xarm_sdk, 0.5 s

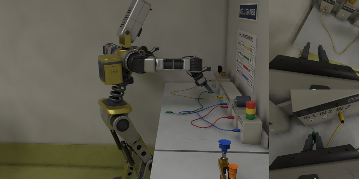R 570 -153 55, 53 -29 -79, -49 -87 -1, 12. L 438 286 152, 68 -24 -69, -34 -94 0, 28. Base. Camera -529 -1664 600, 33 90 -27, 93 -36 -5
right.set_servo_cartesian([570.4, -152.5, 54.9, -179.2, -37.6, -30.0])
right.set_gripper_position(91)
left.set_servo_cartesian([437.6, 285.7, 151.9, -179.9, -46.1, -20.0])
left.set_gripper_position(215)
base.move(0.0, 0.0, 0.0)

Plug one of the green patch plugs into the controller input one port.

right.set_servo_cartesian([588.2, -162.1, 55.1, -180.1, -38.4, -29.5])
right.set_gripper_position(0)
left.set_servo_cartesian([437.5, 285.8, 151.8, -179.9, -46.1, -20.0])
